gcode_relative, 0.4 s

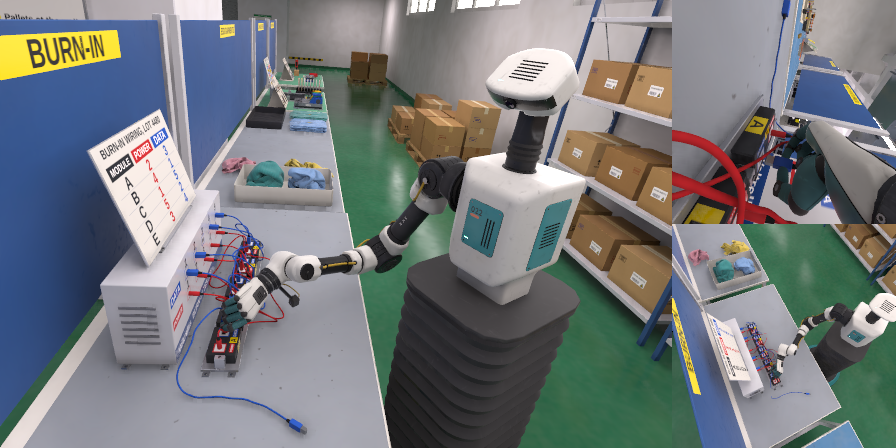R 550 -339 922, 81 -34 -48, 44 89 10, 4, tips 17 33 107, 19 58 110, 6 45 62, -10 43 55, -22 42 50. Base. Camera 782 466 1619, -51 -73 -44, -84 54 8

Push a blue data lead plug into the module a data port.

G91 G1 X0.4 Y0.0 Z-7.4 A0.1 B0.5 C0.0 S0.0
